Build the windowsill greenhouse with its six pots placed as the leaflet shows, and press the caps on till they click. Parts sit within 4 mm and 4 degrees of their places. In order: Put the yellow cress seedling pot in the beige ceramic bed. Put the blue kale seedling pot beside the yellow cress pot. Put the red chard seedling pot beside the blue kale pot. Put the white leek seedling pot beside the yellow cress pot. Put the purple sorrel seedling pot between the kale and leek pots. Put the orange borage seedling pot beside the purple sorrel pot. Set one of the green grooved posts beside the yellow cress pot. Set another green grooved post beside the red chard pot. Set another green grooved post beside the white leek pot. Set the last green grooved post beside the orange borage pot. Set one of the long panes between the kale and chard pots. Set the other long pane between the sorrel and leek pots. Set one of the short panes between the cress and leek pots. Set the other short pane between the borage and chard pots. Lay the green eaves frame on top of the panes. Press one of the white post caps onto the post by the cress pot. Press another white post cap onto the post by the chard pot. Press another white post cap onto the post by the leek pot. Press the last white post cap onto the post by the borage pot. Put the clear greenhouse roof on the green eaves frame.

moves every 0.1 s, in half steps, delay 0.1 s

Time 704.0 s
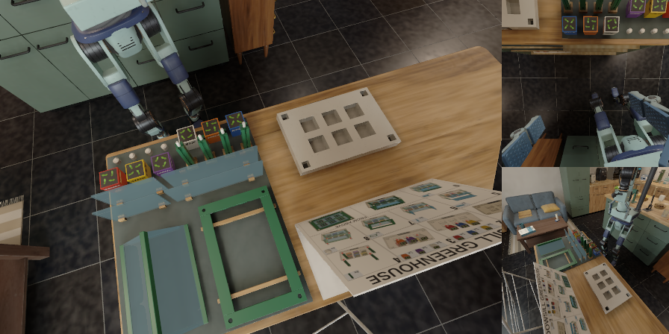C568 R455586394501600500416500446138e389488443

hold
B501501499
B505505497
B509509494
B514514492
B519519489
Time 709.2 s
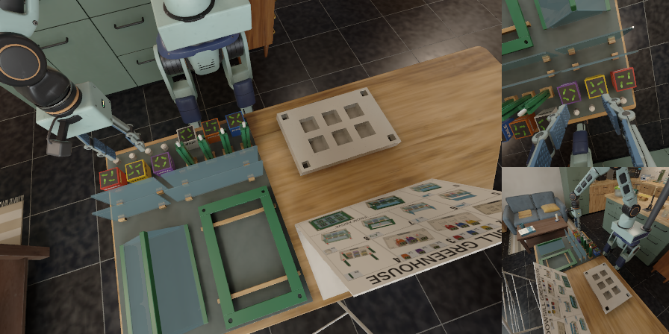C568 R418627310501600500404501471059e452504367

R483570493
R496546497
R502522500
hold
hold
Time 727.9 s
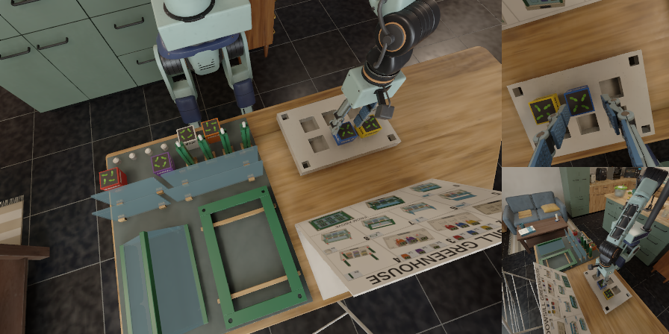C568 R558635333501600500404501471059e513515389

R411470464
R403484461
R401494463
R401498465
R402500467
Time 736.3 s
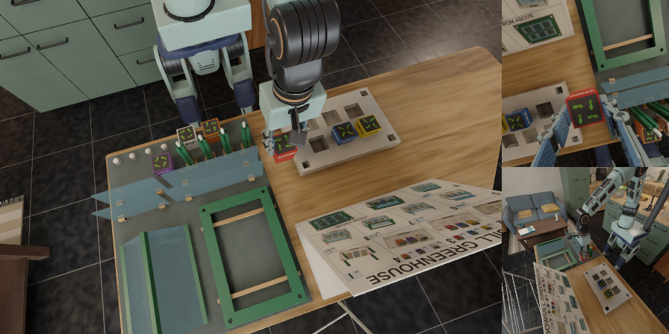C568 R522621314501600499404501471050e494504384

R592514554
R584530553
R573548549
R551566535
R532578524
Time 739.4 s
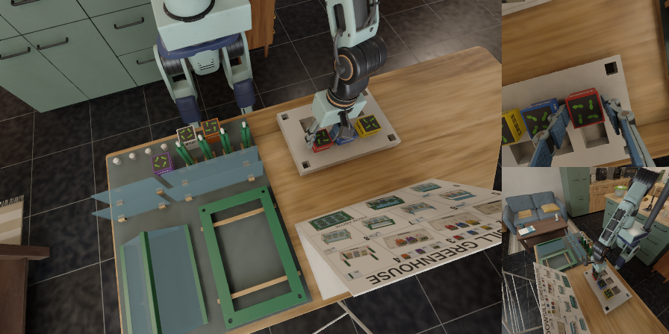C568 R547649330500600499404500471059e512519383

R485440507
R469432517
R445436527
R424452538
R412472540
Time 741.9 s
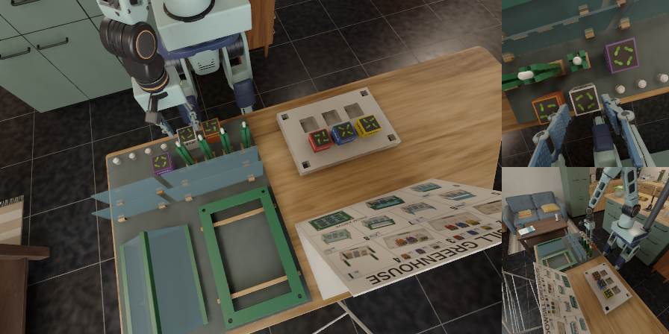C568 R449641336500600499404500471059e465496380

hold
R500502500
R500512500
R500524500
R500536498
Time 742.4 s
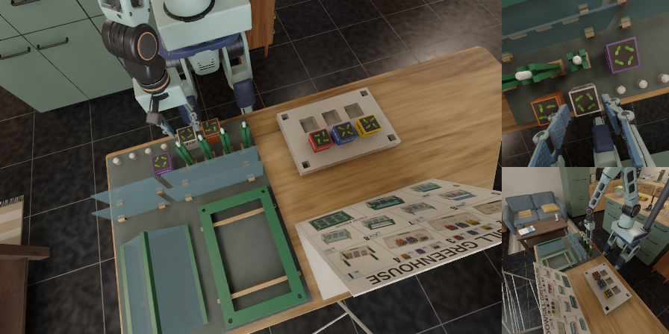C568 R449644336500600499404500471059e465498377

R500540500
R500534500
R500524500
R500512500
hold
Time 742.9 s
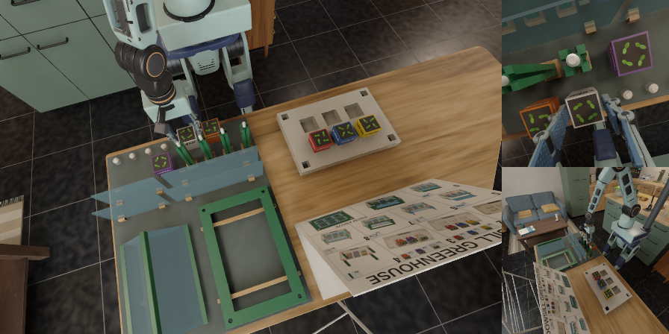C568 R449651336500600499404500471059e463502370

hold
R502500500500500500484
R500500500
hold
hold
hold
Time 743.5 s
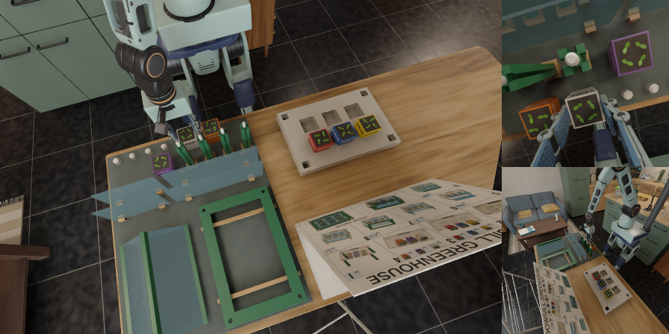C568 R449651336500600499404500471050e463502370

hold
hold
R500500500500500500490
hold
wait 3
R500480500
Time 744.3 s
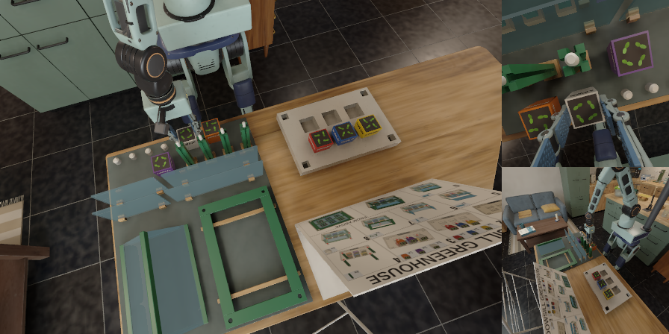C568 R449651336500600499404500471050e463502370

R502458500
R508436503
R519422507
R542424515
R565442525
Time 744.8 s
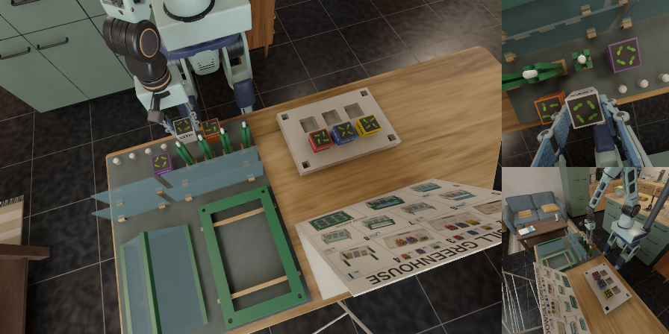C568 R452636337500600499404500471050e466493388

R584466531
R595482535
R598496533
R600504533
R602506530
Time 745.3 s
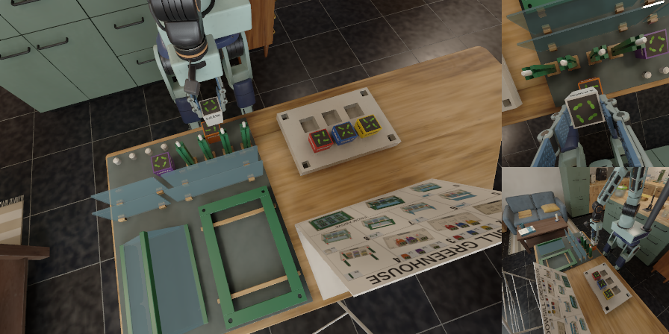C568 R479630347499600499404499471050e471490399

R603506528
R601506526
R601506524
R602506520e547514508
R602508520e552516507
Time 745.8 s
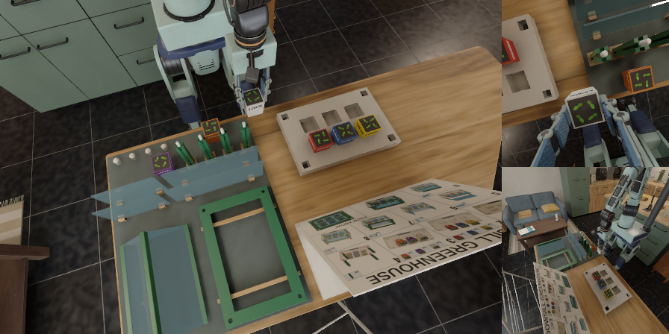C568 R504632354499600500404499471050e482493401

R602506518e550518505
R603506514
R604506512
R606508510
R604508508
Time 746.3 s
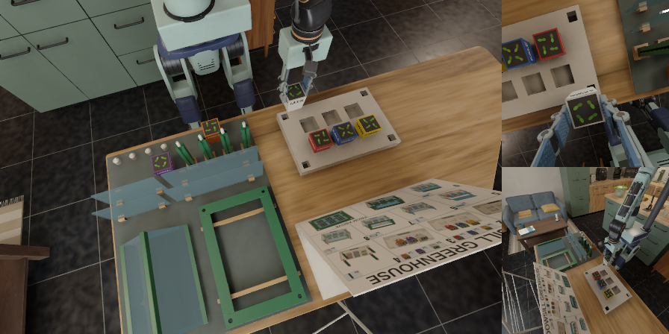C568 R533633358499600500404499471050e498499402

R605506506
R605506504
R605508502
R602512499
R596514498
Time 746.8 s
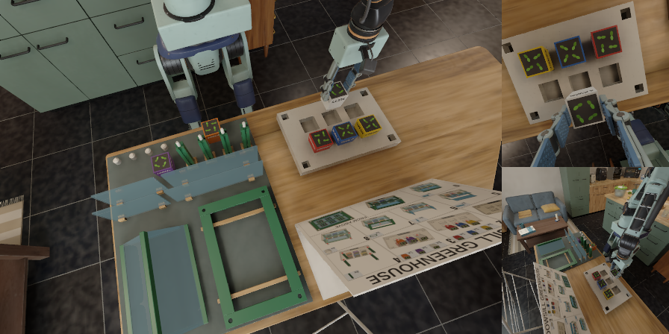C568 R562635359499600500404499471050e513511402

R578516497
R551520497499500496500e530532501
R525524498
R506524499
R500514498
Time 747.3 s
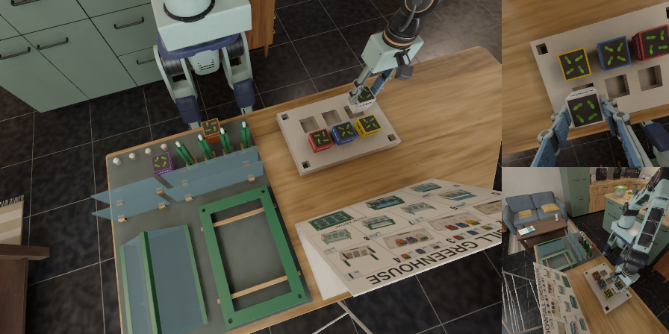C568 R578641359501600500404501471050e521519401

hold
hold
hold
hold
R498512500
R498524502502500502500
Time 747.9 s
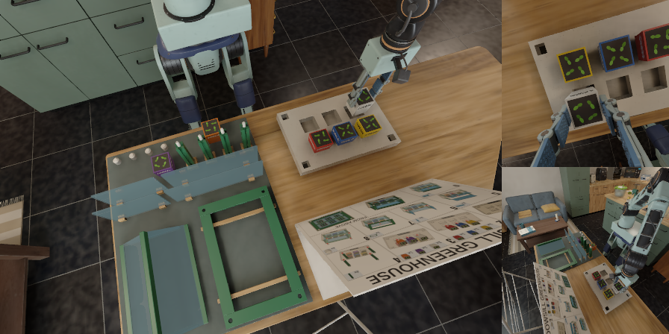C568 R577643359501600500404501471050e522520401

R500530502
R502528500
R500526500
R500518500
R500510500
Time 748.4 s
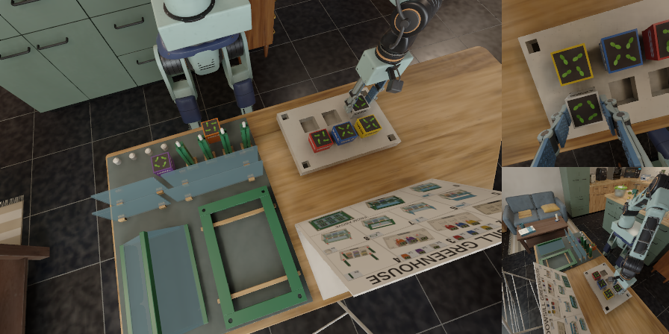C568 R577650359500600500404500471050e524524399

hold
hold
R498500500500500500510
R498500500500500500509
R500500500
hold
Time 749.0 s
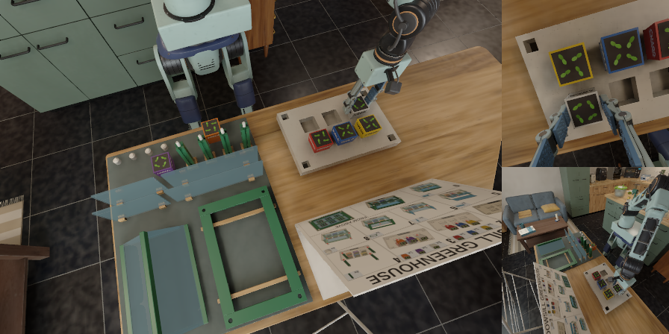C568 R577651359500600500404500471059e525524399

hold
hold
R500482500
R496458499
R482434499
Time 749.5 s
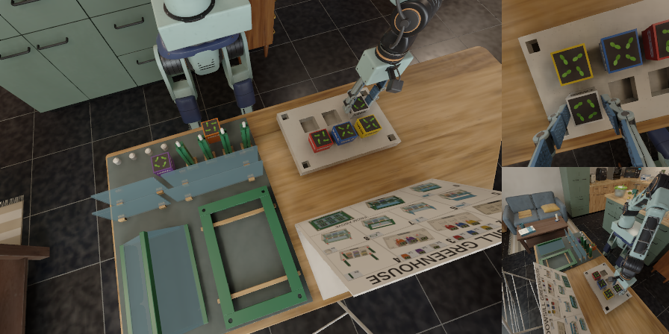C568 R577646359500600500404500471059e523522400

R466420498
R440424496
R418438492
R404460490
R397474486
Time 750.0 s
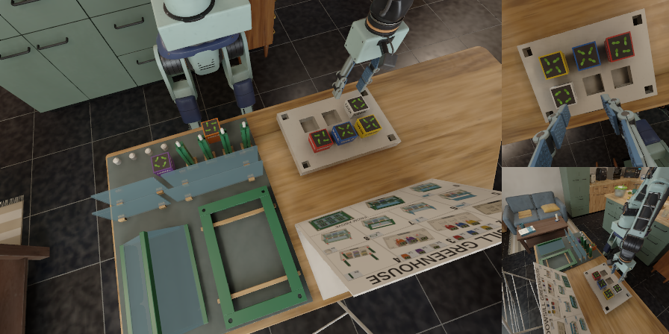C568 R556628357501600500404501471059e507505403

R393484484500500502500
R395488484
R394488482
R396488478
R395488476e451478502
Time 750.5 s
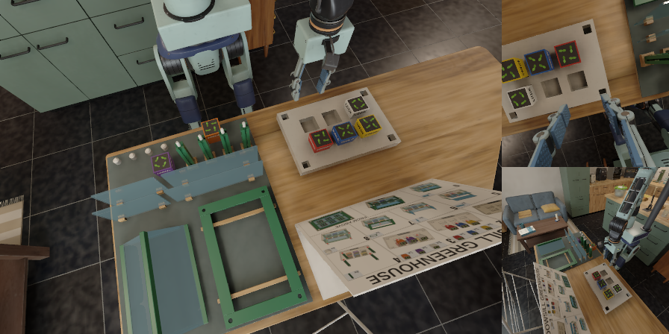C568 R530625352501600500404501471059e489495402

R393488475
R395488474
R400488470
R396488468
R398488468
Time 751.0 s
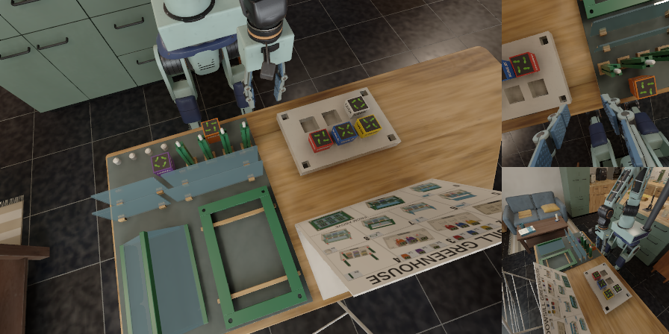C568 R501622345501600500404501471059e476491402

R398488466
R399488464
R399488462
R400490458
R404490457
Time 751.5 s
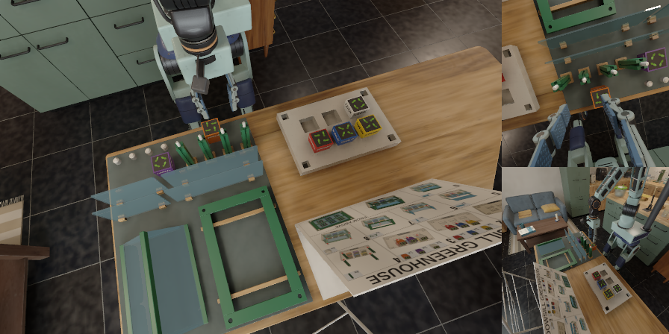C568 R473618335501600500404501471059e468490399

R402490457
R400488454e498510465
R403492453
R407504451
R407518451
